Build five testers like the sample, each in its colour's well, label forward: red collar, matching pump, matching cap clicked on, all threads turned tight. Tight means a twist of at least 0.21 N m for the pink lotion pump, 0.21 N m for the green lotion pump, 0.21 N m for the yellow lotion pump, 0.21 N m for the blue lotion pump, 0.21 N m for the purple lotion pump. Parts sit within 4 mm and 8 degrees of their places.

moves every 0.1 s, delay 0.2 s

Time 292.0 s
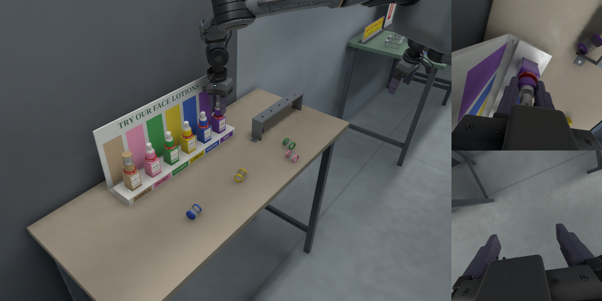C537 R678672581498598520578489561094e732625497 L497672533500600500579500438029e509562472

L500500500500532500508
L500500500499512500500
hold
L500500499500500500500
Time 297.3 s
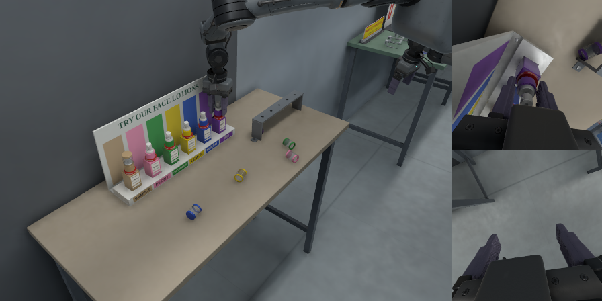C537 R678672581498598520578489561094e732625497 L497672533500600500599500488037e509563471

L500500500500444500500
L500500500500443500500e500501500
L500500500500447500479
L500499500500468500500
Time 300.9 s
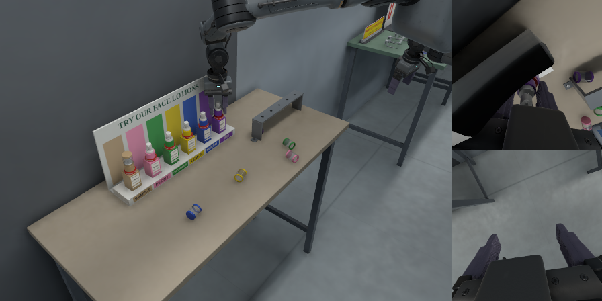C537 R678672581498598520578489561094e732625497 L497672533500600500595500530037e509564471

L500500500500448500480
L500500500500467500500e499499502
L500500500
hold
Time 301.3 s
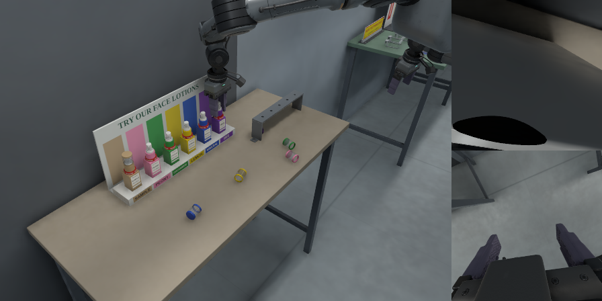C537 R678672581498598520578489561094e732625497 L497672532500600500546500589037e509565471

L500500500500500500500
hold
hold
hold
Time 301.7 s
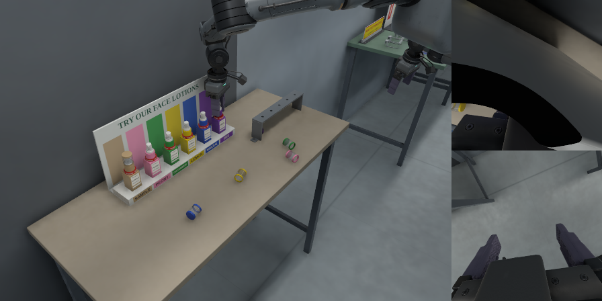C537 R678672581498598520578489561094e732625497 L497672533500600500542500591029e509565471

L500500500500515500500
L500500500500532500500
L500500500500545500500
L500500500500552500500
L500500500500555500500
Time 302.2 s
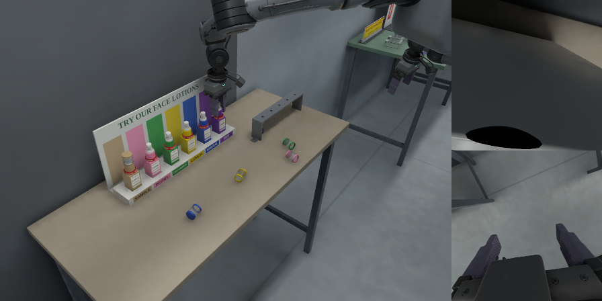C537 R678672581498598520578489561094e732625497 L497672533500600500576500565029e509564471

L500500500500556500500
L500500500500556500500e499495504
L500500500500556500500
L500500500500557500500
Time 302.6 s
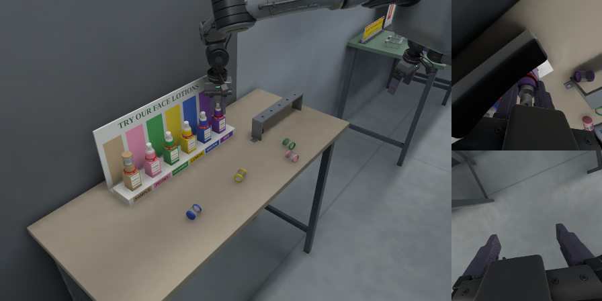C537 R678672581498598520578489561094e732625497 L497672533500600500599500487029e509563472

L500500499500557500500
L500500499500556500500
L500500499500552500510
L500500500499533500508
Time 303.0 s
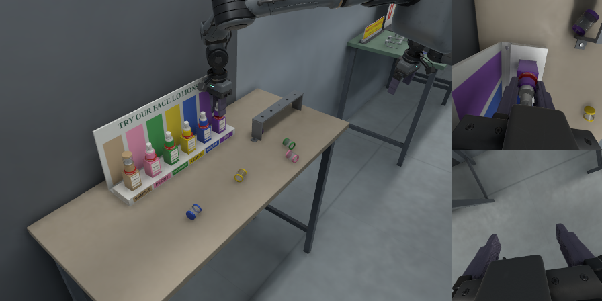C537 R678672581498598520578489561094e732625497 L497672533500600501555500417029e509562472

hold
hold
L500500499500500500500
hold
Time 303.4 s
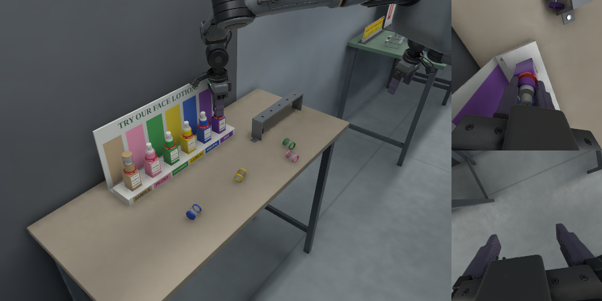C537 R678672581498598520578489561094e732625497 L497673533500600500529500404036e509562473

L500500500500497500500
L500500500500484500500
L500500500500469500500e500500500
L500500500500457500500
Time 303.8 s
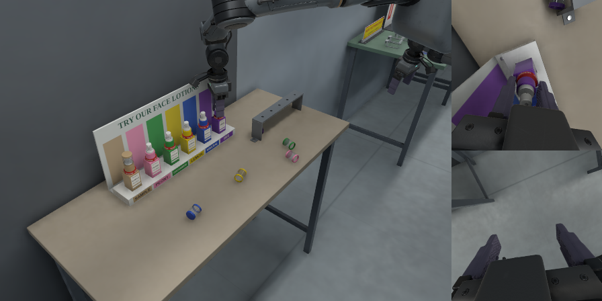C537 R678672581498598520578489561094e732625497 L497673533500600500538500408037e509562472

L500500501500448500500
L500500499500444500500
L500500499500444500500
L500500500500444500500e500501501
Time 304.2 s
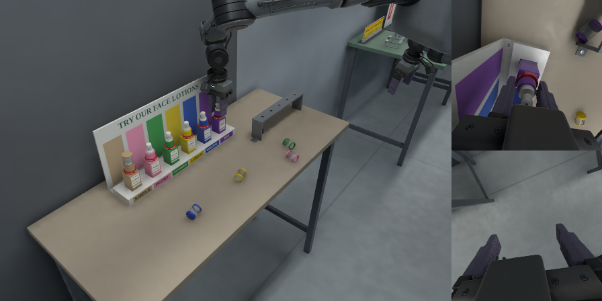C537 R678672581498598520578489561094e732625497 L497673533500600500591500458037e509563472

L500500501500444500500
L500500501500444500500
L500500499499444500500
L500500500500444500500
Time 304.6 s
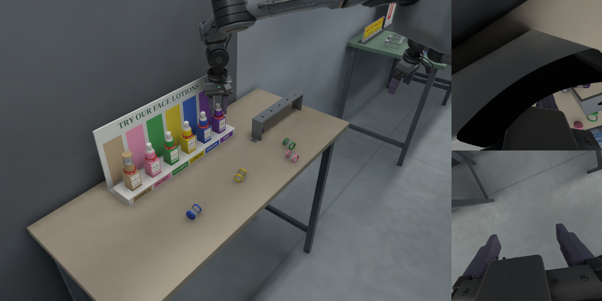C537 R678672581498598520578489561094e732625497 L497673533500600500591500541037e509564471

L500500501500448500479
L500500500500468500500
L500500500500489500500
L500500499500498500500
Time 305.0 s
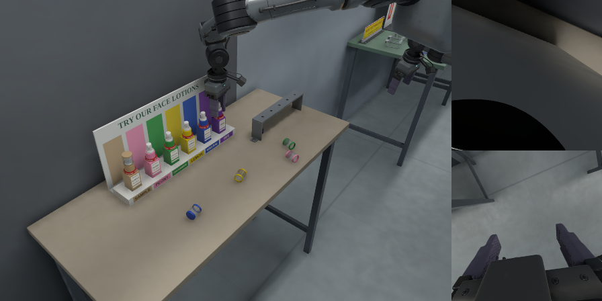C537 R678672581498598520578489561094e732625497 L497672533500600500544500590037e510566471

hold
hold
L500500500500503500500
L500500500500516500500e499496502
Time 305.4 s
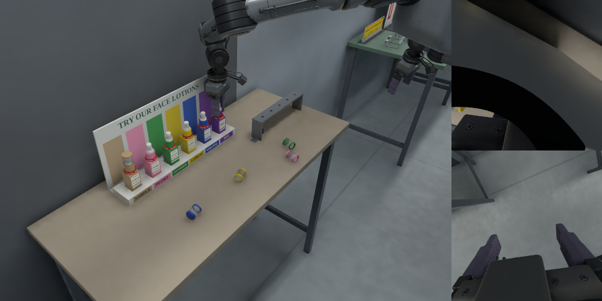C537 R678672581498598520578489561094e732625497 L497673533500600500542500591029e510566471

L500500500500531500500
L500500500500543499500
L500500500500552499500
L501500500500555500500
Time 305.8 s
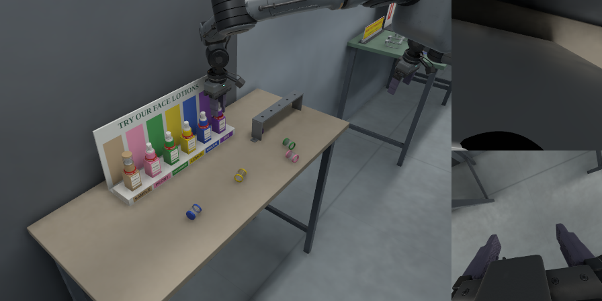C537 R678672581498598520578489561094e732625497 L497673533500600500575500566029e509565471

L501500500500556500500
L501500499500557500500e499496502
L500500499500556500500
L500500499499556500500
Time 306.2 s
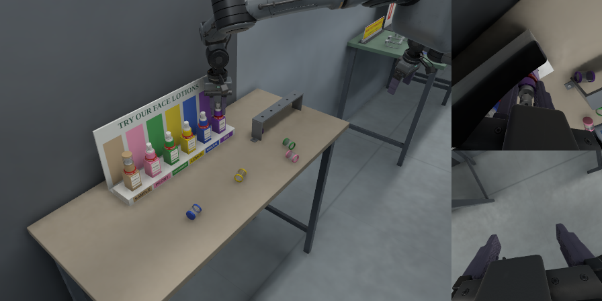C537 R678672581498598520578489561094e732625497 L497673533500600501599500486029e509563471

L500500499499556500500
L500500499499556500500e499495504
L500500499499553500510
L500500499499533500508
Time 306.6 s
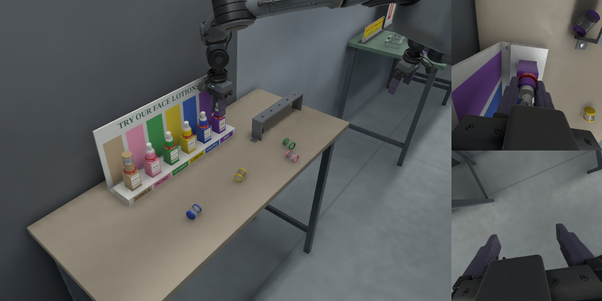C537 R678672581498598520578489561094e732625497 L497673533500600501555500417029e509562472

hold
L500500499500502500500
hold
hold
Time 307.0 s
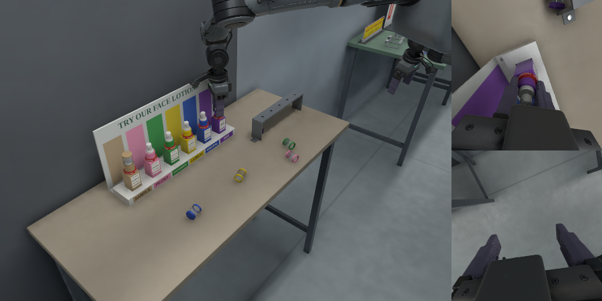C537 R678672581498598520578489561094e732625497 L497673532500600500529500404039e509561473

L500500501499497500500
L500500501499484500500
L500500501500469500500
L500500500500456500500
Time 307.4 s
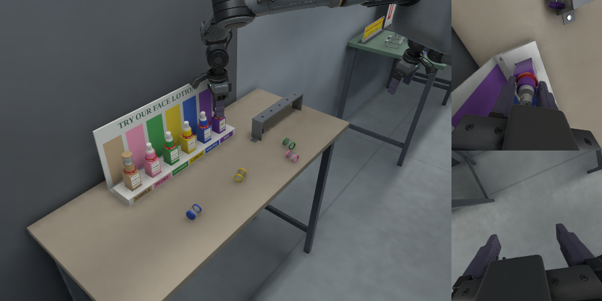C537 R678672581498598520578489561094e732625497 L497673533500600500538500408037e509562473

L500500499500448500500
L500500500500445500500e500501499
L500500500500444500500
L500499500500444500500
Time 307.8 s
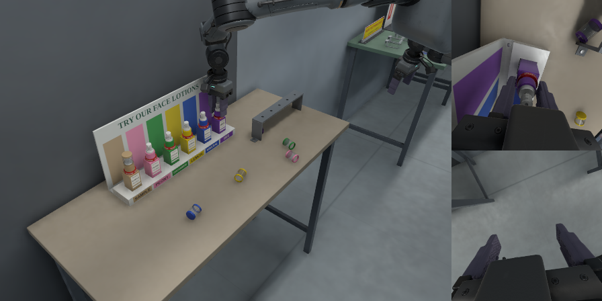C537 R678672581498598520578489561094e732625497 L497673532500600500591500458037e509563472

L500500500500444500500
L500500500500444500500
L500500500500444500500
L500500500500444500500e500501501
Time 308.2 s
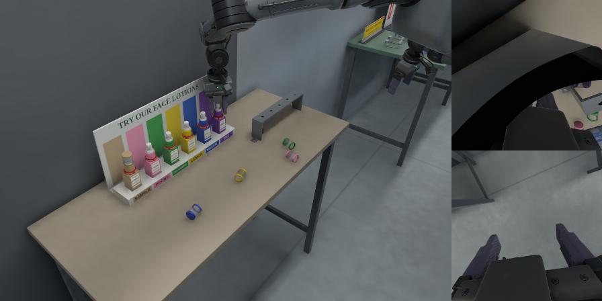C537 R678672581498598520578489561094e732625497 L497673533500600500591500540037e509565471

L500500500500447500480
L500500500500467500500
L500500500500489500500
hold
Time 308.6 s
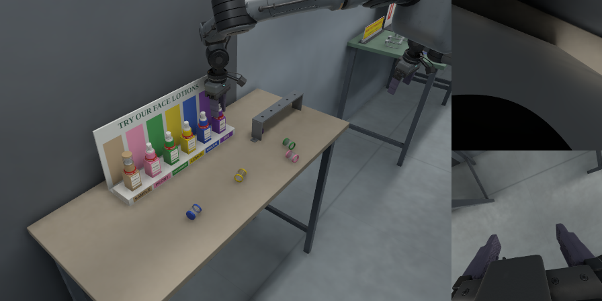C537 R678672581498598520578489561094e732625497 L497673532500600500543500590037e509565471

hold
hold
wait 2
L500500500500515500500
L500500500500532500500
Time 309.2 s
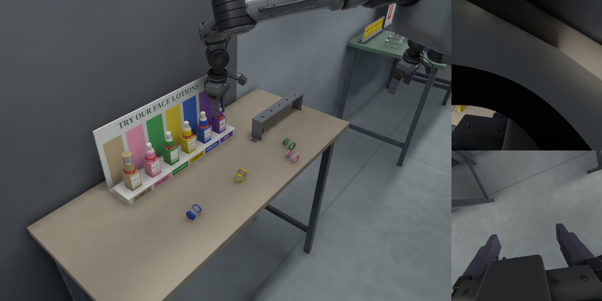C537 R678672581498598520578489561094e732625497 L497673533500600500542500591029e509565471

L500500500500544500500
L500500500500552500500
L500500500500556500500
L500500500500556500500e499495503
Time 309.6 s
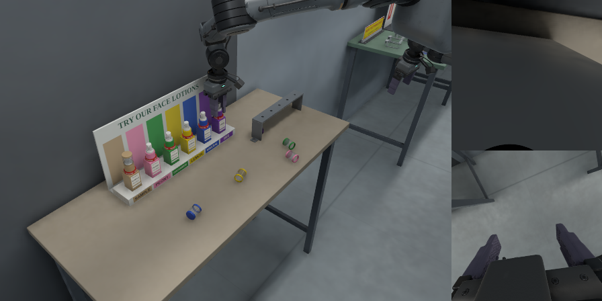C537 R678672581498598520578489561094e732625497 L497673533500600500582500558029e509565471

L500500499500556500500
L500500499500556500500
L500500500499556500500
L500500500499557500500
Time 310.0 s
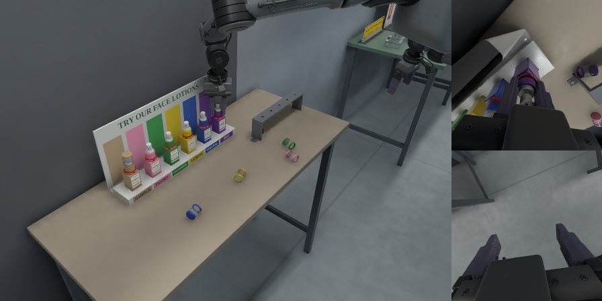C537 R678672581498598520578489561094e732625497 L497673533500600501597500476029e509563472

L500500499500556500500e499496503
L500500499500552500510
L500500499499533500508
L500500499499512500500
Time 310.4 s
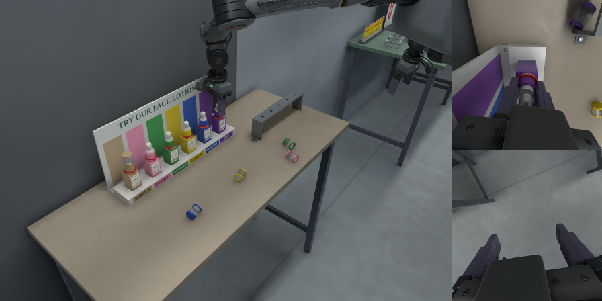C537 R678672581498598520578489561094e732625497 L497673533500600501547500412029e509562473

hold
hold
hold
L500500501500497500500
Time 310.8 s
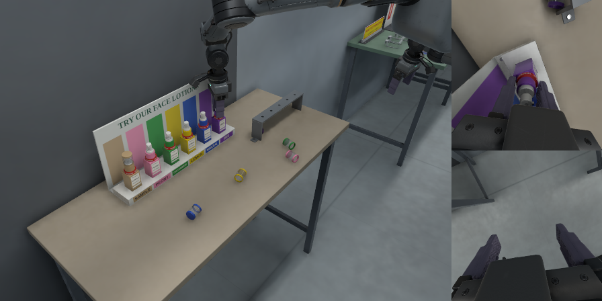C537 R678672581498598520578489561094e732625497 L497673532500600500528500404037e509562473

L500500501500484500500
L500500500500469500500
L500500500500456500500
L500500500500448500500e500501499
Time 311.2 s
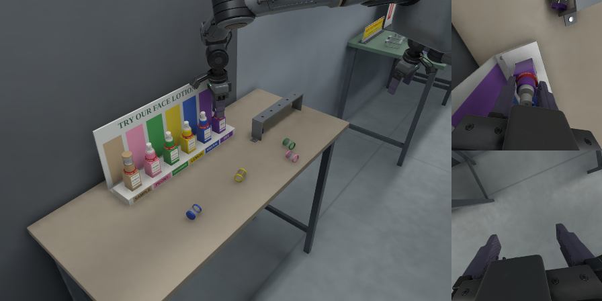C537 R678672581498598520578489561094e732625497 L497673533500600500544500410037e509562473

L500500500500445500500
L500499500500444500500
L500500499500444500500
L500500500500444500500
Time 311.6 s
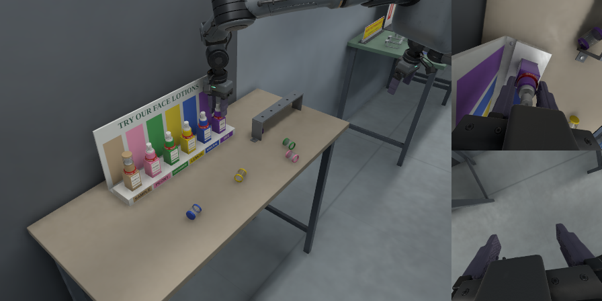C537 R678672581498598520578489561094e732625497 L497673533500600500595500468037e509563472

L500500500500444500500
L500500500500444500500e500501501
L500500500500444500500
L500500501500448500479
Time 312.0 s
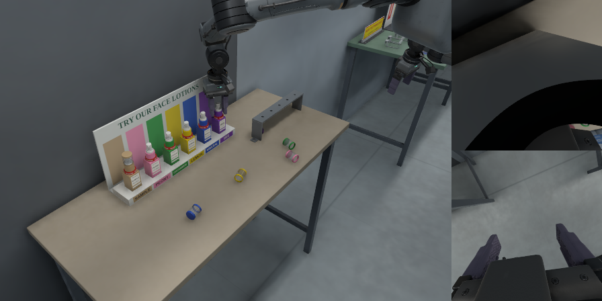C537 R678672581498598520578489561094e732625497 L497673532500600500587500550037e509565471

L500501500500467500500
L500500500
hold
hold
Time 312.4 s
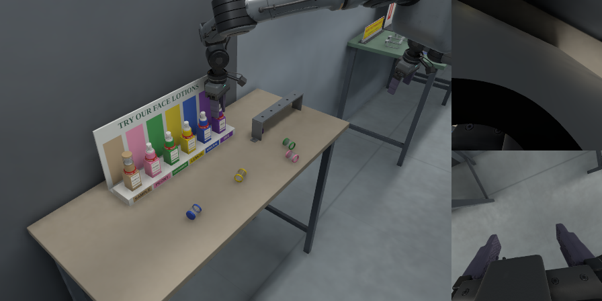C537 R678672581498598520578489561094e732625497 L497673533500600500542500591035e510566471

hold
L500500500500502500500
L500500500500516500500
L500500500500532500500
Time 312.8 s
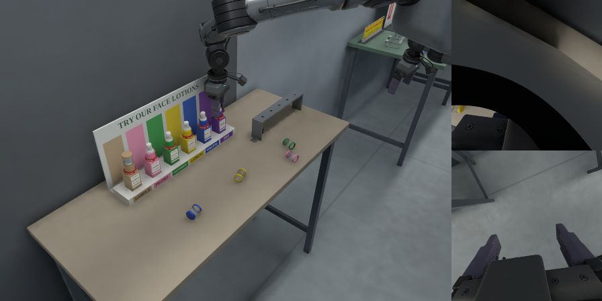C537 R678672581498598520578489561094e732625497 L497673533500600500543500590029e509566471

L500500500500545500500
L500500500500553500500
L500500499499556500500e499495503
L500500499499557500500
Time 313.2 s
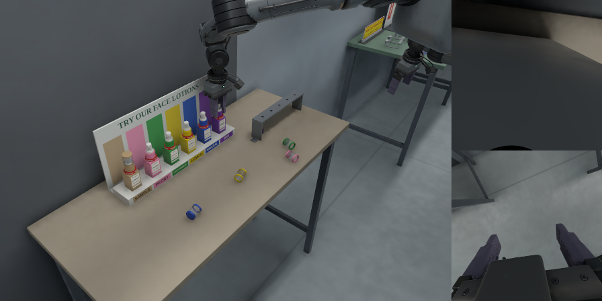C537 R678672581498598520578489561094e732625497 L497673533500600500583500556029e509565471

L500500499500558500500
L500500499500558500500
L500500500499557500500e499494505
L500500500499555500500
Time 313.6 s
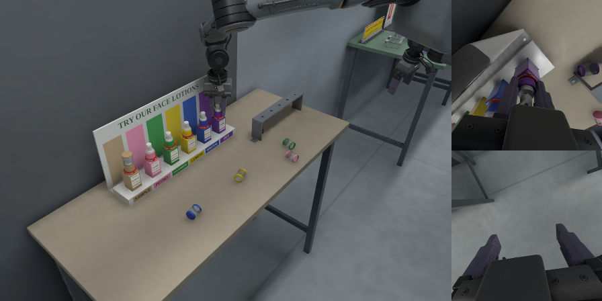C537 R678672581498598520578489561094e732625497 L497673533500600501596500473029e509563472

L500500499500544500500
L500500500500532500500
L500500500500528500500
L501500500500525500500
